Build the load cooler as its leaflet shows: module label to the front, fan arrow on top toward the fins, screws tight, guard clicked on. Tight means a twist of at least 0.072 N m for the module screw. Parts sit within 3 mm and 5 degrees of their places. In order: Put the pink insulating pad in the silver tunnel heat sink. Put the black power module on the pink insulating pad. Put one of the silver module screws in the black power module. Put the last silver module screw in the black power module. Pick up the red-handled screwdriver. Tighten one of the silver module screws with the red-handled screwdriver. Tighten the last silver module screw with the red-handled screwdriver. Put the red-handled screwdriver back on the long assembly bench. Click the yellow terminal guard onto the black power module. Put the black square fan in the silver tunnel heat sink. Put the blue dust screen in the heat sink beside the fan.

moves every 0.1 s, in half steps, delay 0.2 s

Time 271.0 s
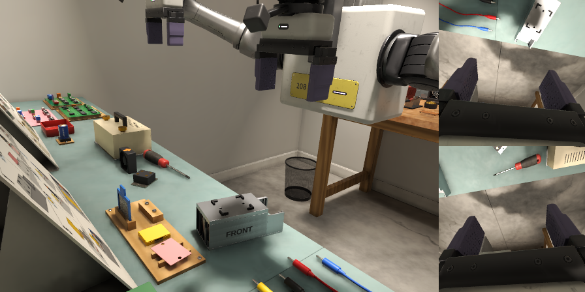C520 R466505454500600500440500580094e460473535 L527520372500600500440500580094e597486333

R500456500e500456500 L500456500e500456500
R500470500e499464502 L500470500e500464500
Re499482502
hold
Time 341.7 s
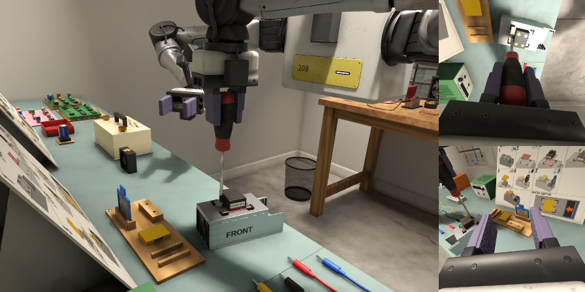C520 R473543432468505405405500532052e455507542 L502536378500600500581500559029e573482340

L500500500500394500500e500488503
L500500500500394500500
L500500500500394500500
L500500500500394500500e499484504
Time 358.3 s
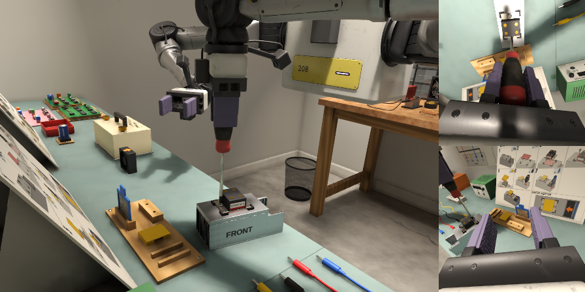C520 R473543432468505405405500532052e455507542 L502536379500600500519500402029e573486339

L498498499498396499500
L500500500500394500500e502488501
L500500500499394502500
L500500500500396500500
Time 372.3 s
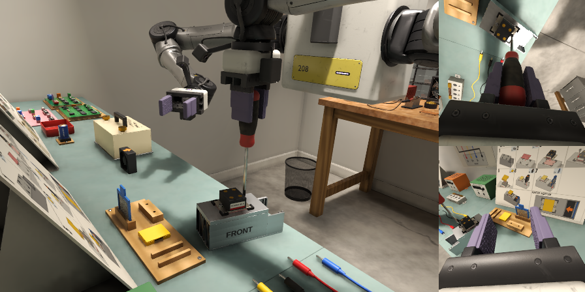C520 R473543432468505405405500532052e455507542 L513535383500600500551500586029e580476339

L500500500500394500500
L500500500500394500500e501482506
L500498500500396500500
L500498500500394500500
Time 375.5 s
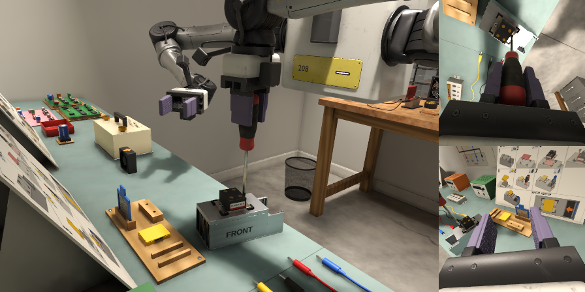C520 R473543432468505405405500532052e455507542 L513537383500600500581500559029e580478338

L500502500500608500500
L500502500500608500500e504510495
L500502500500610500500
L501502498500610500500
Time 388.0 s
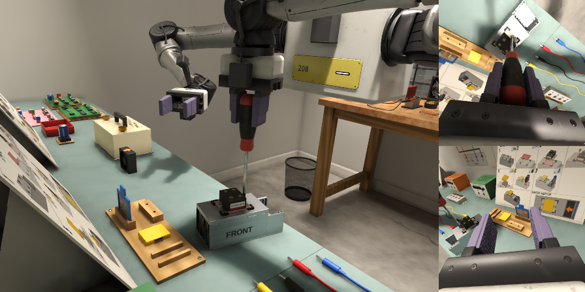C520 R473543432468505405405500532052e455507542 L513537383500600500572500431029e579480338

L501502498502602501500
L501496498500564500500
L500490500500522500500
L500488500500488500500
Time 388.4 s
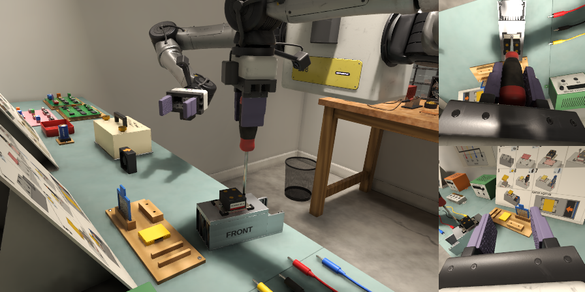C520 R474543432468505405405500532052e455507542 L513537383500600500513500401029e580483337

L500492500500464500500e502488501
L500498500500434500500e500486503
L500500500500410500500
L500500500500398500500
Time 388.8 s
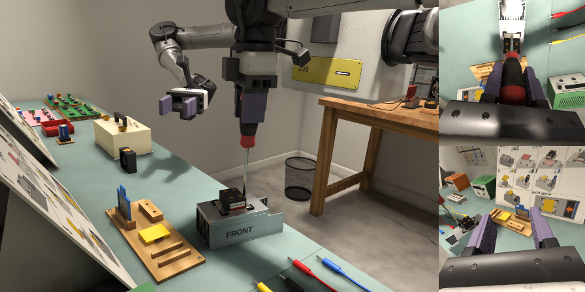C520 R473543432468505405405500532052e455507542 L513536383500600500537500407029e580481337

L500498500500396500500e499484504
L500498500498394499500
L498498499498394499500
L499500502500394500500e500486503
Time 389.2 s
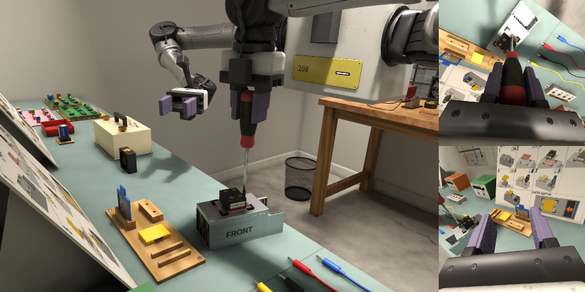C520 R474543432468505405405500532052e455507542 L513535383500600500591500458029e580478338

L500500500500394500500
L500500500500394500500
L498500499500394500500e498484506
L500500500500394500500
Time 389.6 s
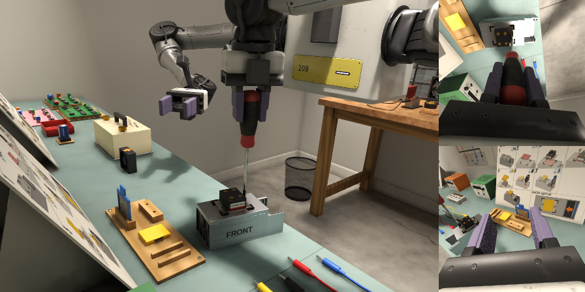C520 R473543432468505405405500532052e455507542 L513536383500600500594500534029e580476339

L500498500498396499500
L500500500500394500500e498486506
L500500500500394500500
L501498498500394500500e500482507
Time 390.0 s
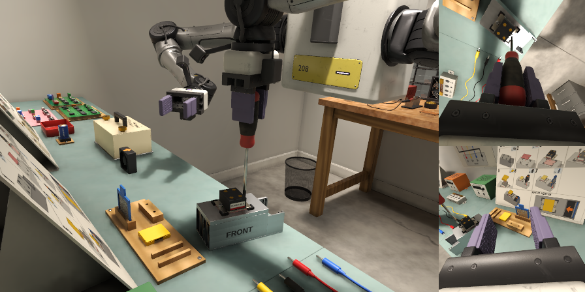C520 R473543432468505405405500532052e455507542 L513536383500600500534500594029e580472340

L501498498500394500500
L500500500500394500500
L500500500500394500500e498480509
L500498500500394500500
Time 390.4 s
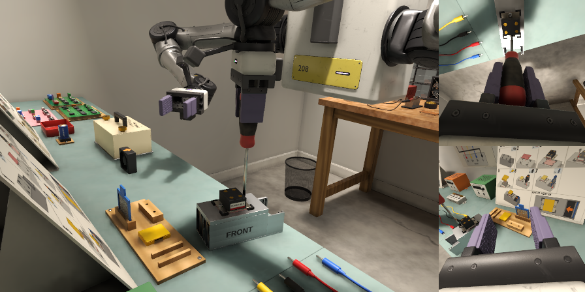C520 R474543431468505405405500532052e455507542 L513536383500600500467500594029e580469341

L500498500500394500500
L500500500500396500500e497478510
L500500500498394499500
L500498500498394499500
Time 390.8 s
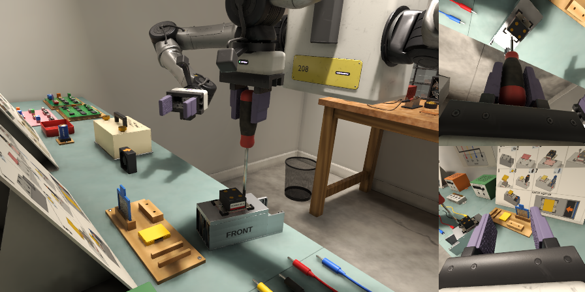C520 R474543432468505405405500532052e455507542 L513536383500600501410500545029e580465343

L500500500500402500500e499478512
L500504500499438502500
L500506500499476502500
L500508500
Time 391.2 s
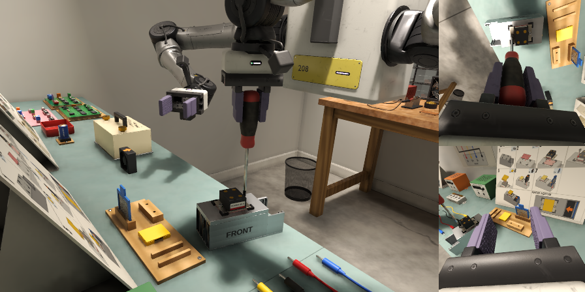C520 R474543431468505405405500532052e455507542 L513536383500600500402500480029e579460345

L500508500
L500506500
hold
L500502500500500500500
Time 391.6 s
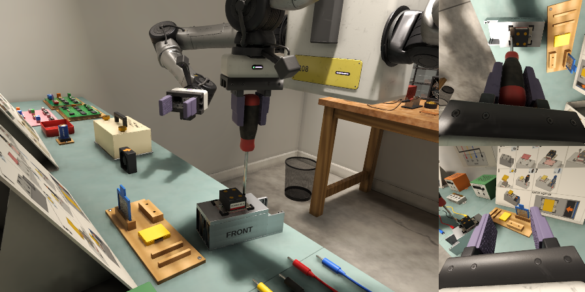C520 R473543431468505405405500532052e455507542 L513537383500600500402500479029e578461345

hold
L500502500500508500500
L500502500500544500500
L500502500500586500500
L500502500500606500500e501522488
L501502498500610500500
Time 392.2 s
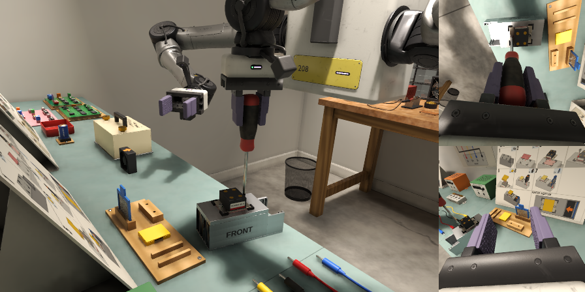C520 R473543432468505405405500532052e455507542 L513537383500600500400500500029e579463344

L501502498500610500500e502520491
L500502500500608500500
L500502500500608500500
L498502499500610500500e499518494
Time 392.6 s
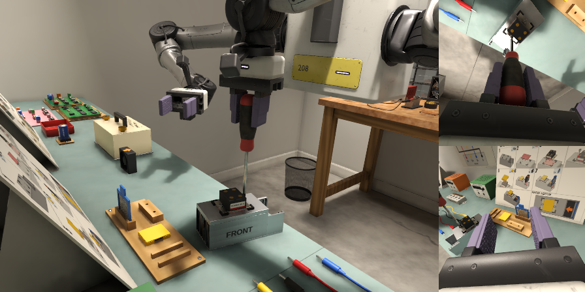C520 R473543432468505405405500532052e455507542 L513537383500600500430500572029e579468342

L498502499500610500500
L500502500500610500500
L500502500500610500500e499516494
L500502500500608500500
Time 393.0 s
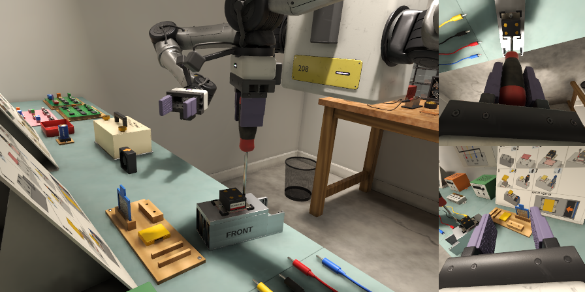C520 R473543432468505405405500532052e455507542 L513537383500600500503500600029e579472340

L500502500500608500500e501512496
L500502500500610500500
L500502500500610500500
L500502500500608500500e501512496
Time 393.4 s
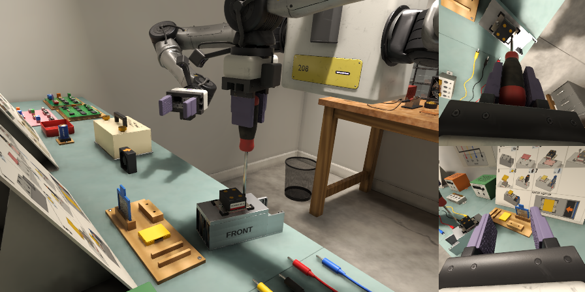C520 R473543431468505405405500532052e455507542 L513537383500600500581500559029e579475339

L500502500500608500500
L500502500500610500500
L500502500500610500500e504510495
L501502498500610500500
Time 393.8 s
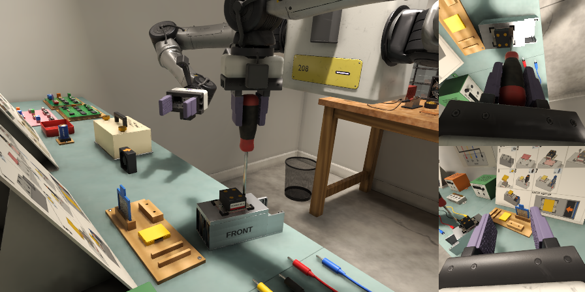C520 R473543432468505405405500532052e455507542 L513537383501600500600499494029e579478338

L500502500500608500500
L500502500500608500500e500512497
L500502500500610500500
L501502498502602501500e501508498
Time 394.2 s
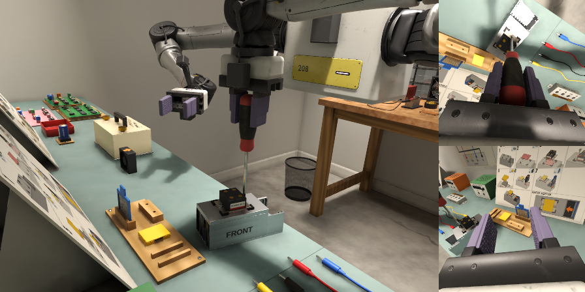C520 R473543432468505405405500532052e455507542 L513537383501600500557500418029e579480338

L501496498502564501500
L500490500
L500488500499488502500
L500492500499466502500
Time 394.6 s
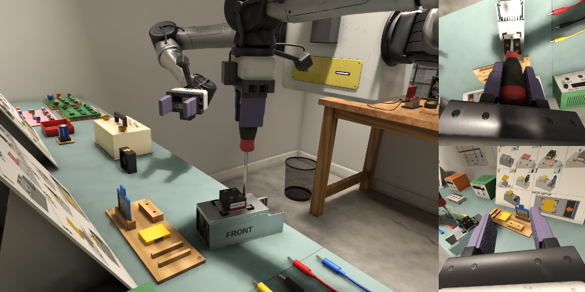C520 R474543432468505405405500532052e455507542 L513537383500600500512500401029e580481337

L500498500500436500500
L500500500501408498500e496488505
L499500502500396500500
L500498500500396500500
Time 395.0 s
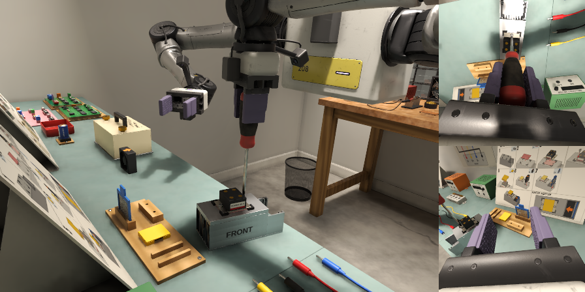C520 R474543432468505405405500532052e455507542 L513536383500600500545500411029e580480338

L500500500500396500500e499486504
L500500500500394500500
L500498500498394499500
L500498500500394500500e498484506
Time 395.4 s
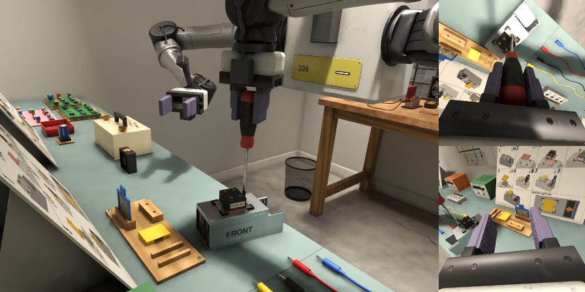C520 R474543432468505405405500532052e455507542 L513536383500600500594500467029e580477338

L498500499500394500500
L500500500500394500500
L500498500500394500500e497482508
L500498500500394500500
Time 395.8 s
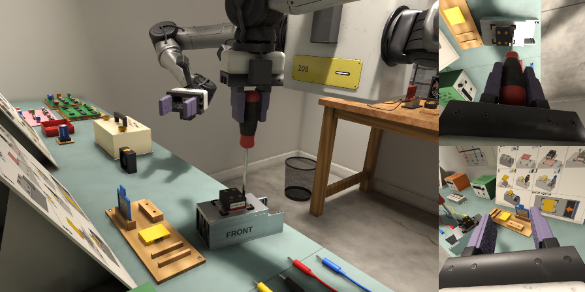C520 R474543432468505405405500532052e455507542 L513536383500600500590500543029e580474339

L500500500500394500500
L500500500500394500500e501482506
L500500500500394500500
L500500500500394500500
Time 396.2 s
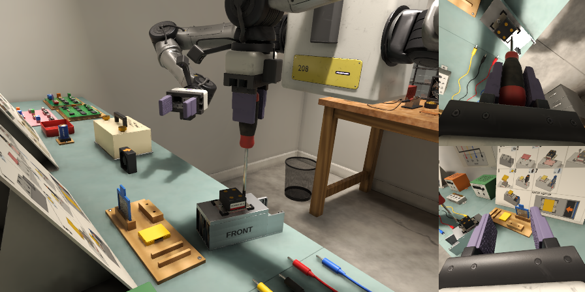C520 R473543432468505405405500532052e455507542 L513536383500600500525500597029e580470340

L500500500500396500500e500480507
L500498500500394500500
L501498498500394500500
L501500498500394500500e500478510
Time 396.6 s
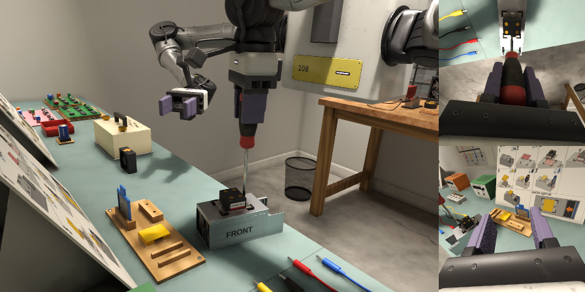C520 R473543432468505405405500532052e455507542 L513536383500600500450500586029e579466342

L500500500500394500500
L500498500500394500500
L500500500500394500500e498476513
L500500500500402500500
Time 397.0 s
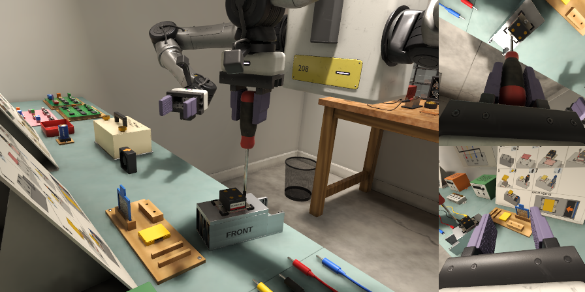C520 R473543432468505405405500532052e455507542 L513536383500600500403500526029e579462344

L500502500500438500500
L500506500500476500500
L500510500
L500510500
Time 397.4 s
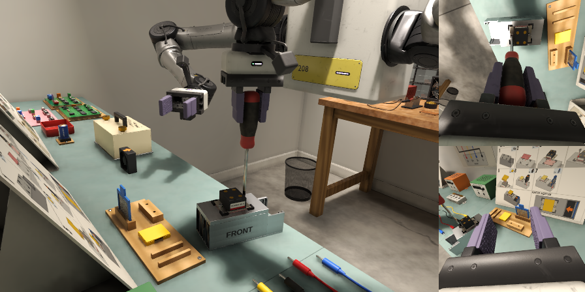C520 R473543432468505405405500532052e455507542 L513536383500600500402500479029e579459346

hold
hold
L500502500500544500500
L500502500500590500500e502516491
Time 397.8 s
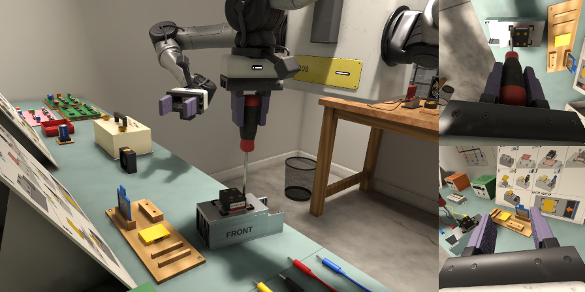C520 R473543431468505405405500532052e455507542 L513537383500600500402500479029e578460346

L500502500500608500500
L500502500500610500500
L500502500500610500500e502524487
L500502500500610500500
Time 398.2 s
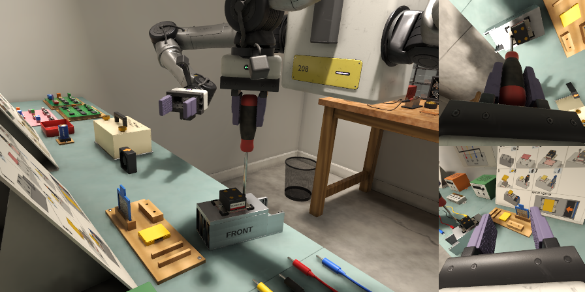C520 R473543432468505405405500532052e455507542 L513537383500600500408500539029e579464343

L500502500500610500500e502518491
L501502498500610500500
L500502500500608500500
L500502500500608500500e499518494
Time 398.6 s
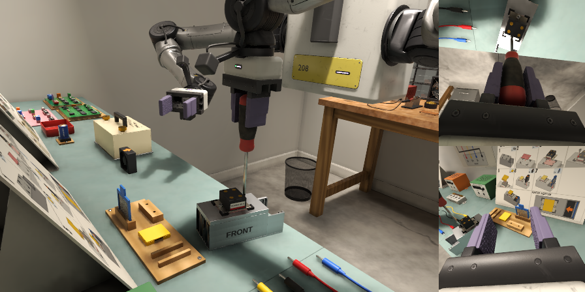C520 R473543432468505405405500532052e455507542 L513537383500600500464500593029e579469341

L500502500500610500500
L500502500500610500500e501514496
L500502500500610500500
L500502500500608500500
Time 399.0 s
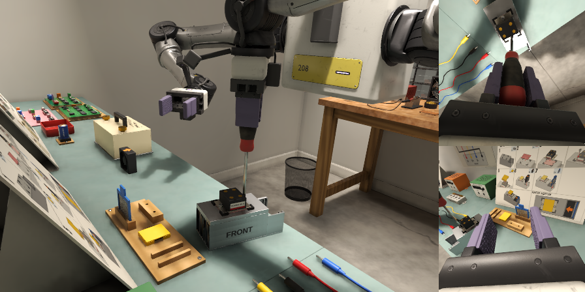C520 R473543431468505405405500532052e455507542 L513537383500600500542500591029e579472340

L500502500500608500500e501514496
L500502500500610500500
L500502500500610500500e501512496
L500502500500608500500
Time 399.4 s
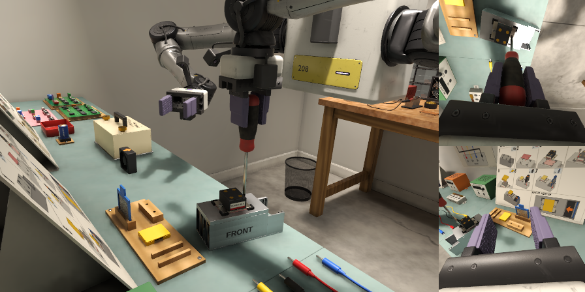C520 R473543431468505405405500532052e455507542 L513537383500600500594500533029e579475339

L500502500500608500500
L500502500500608500500e500512497
L500502500500610500500
L500502500500610500500e504510495
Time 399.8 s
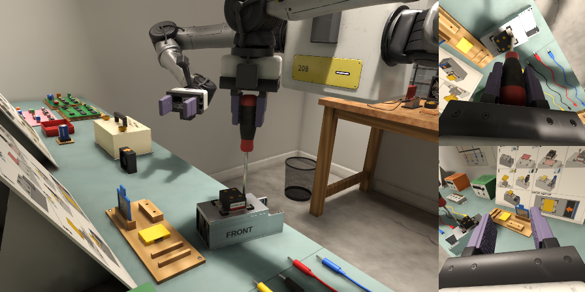C520 R473543432468505405405500532052e455507542 L513537383500600500589500455029e579478338

L501502498502608501500
L501502498502602501500e502510497
L500496500500564500500
L500490500
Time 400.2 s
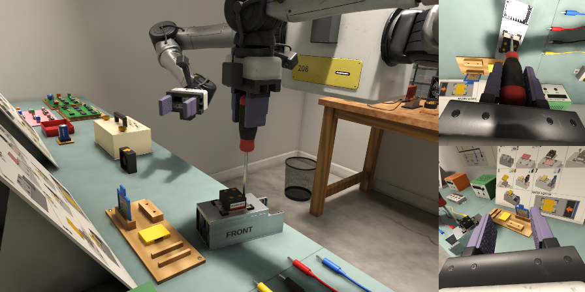C520 R473543432468505405405500532052e455507542 L513537383500600500530500405029e580481337

L500488500500488500500
L500492500500466500500
L500498500500436500500
L500500500500410500500e499486504
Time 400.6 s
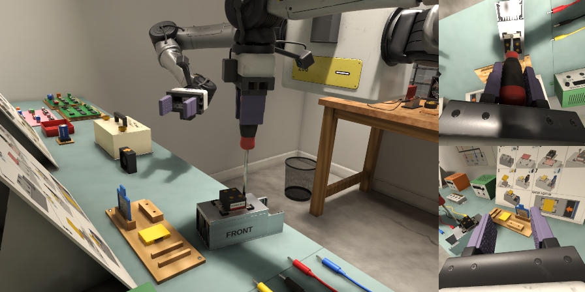C520 R473543432468505405405500532052e455507542 L513536383500600500519500402029e580480338

L500500500500396500500
L500498500500394500500
L500498500500394500500e499486504
L500500500498394499500
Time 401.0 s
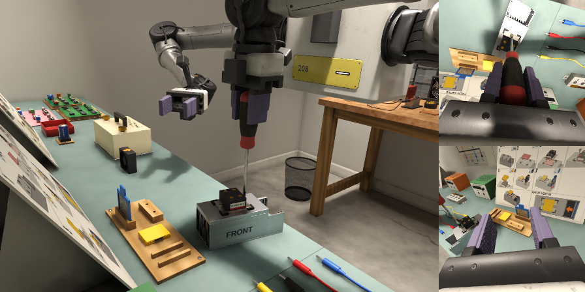C520 R474543432468505405405500532052e455507542 L513536383500600500575500434029e580478338

L498500499498394499500
L497500500500394500500e498484506
L499500502500394500500
L500498500500394500500
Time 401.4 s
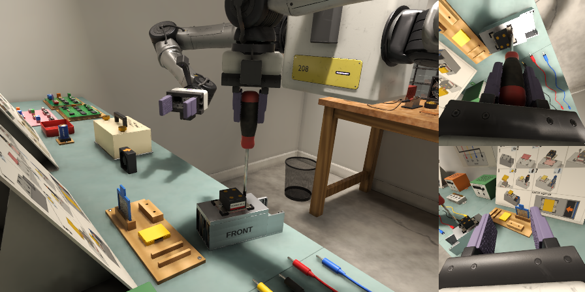C520 R473543432468505405405500532052e455507542 L513536383500600500600500506029e580475339

L501498498500394500500e501482506
L501500498500394500500
L500500500500396500500
L500500500500396500500e497484508
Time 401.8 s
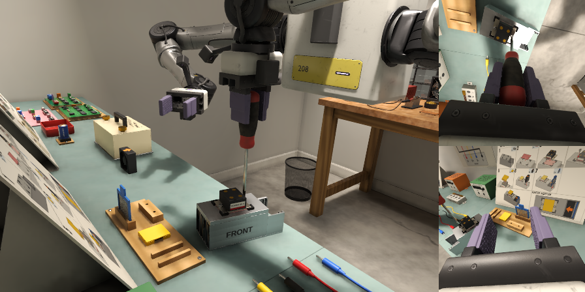C520 R473543432468505405405500532052e455507542 L513536383500600500559500580029e580471340

L500498500498394499500
L500498500500394500500e498478509
L500500500500394500500
L500500500500394500500
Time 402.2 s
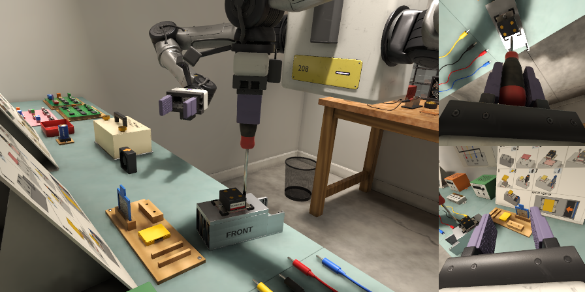C520 R473543432468505405405500532052e455507542 L513536383500600500496500600029e579467342

L500500500500394500500e499476512
L500498500500394500500
L501498498500394500500
L501500498500394500500e498476513
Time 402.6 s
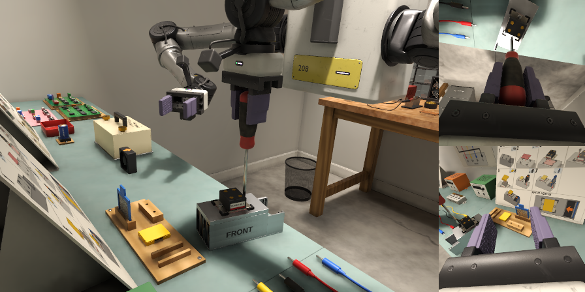C520 R473543432468505405405500532052e455507542 L513536383500600500427500568029e579463344

L500500500498394499500
L500500500498402499500
L500502500500438500500
L500506500499476502500
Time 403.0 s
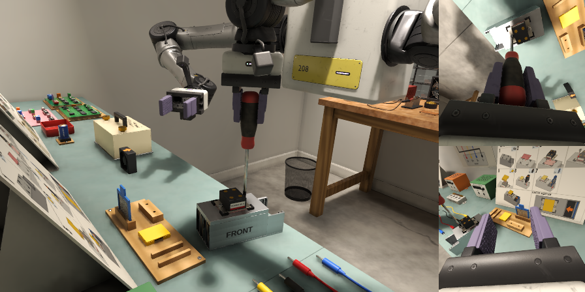C520 R473543432468505405405500532052e455507542 L513536383501600500401501490029e579458346

L500508500
L500508500500500500500
L500506500
hold
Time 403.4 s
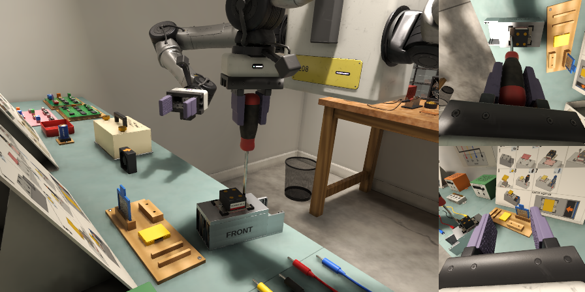C520 R473543432468505405405500532052e455507542 L513537383500600500402500479029e578459346

hold
L500502500500544500500
L500502500500590500500e500518490
L500502500500608500500
